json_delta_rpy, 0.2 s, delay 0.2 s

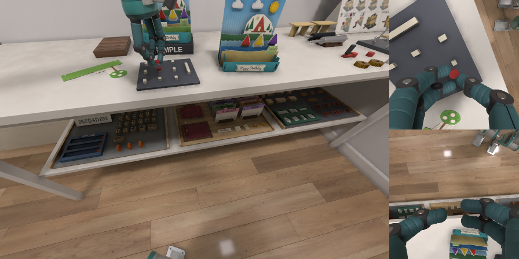R 436 -215 275, 0 0 -100, -48 88 0, 17, tips 0 -18 129, 12 16 131, -12 16 131. L 505 250 71, 0 0 -100, -100 1 0, 2, tips 0 11 145, 12 -12 147, -12 -4 145. Base. Head 18 50. Camera 181 24 219, 61 20 -77, 31 -95 0

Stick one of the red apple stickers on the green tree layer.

{"left": {"position": {"x": 1.1, "y": 14.4, "z": -2.6}, "rotation": {"roll": 0.0, "pitch": 0.0, "yaw": 11.1}, "grip": 0.00}}
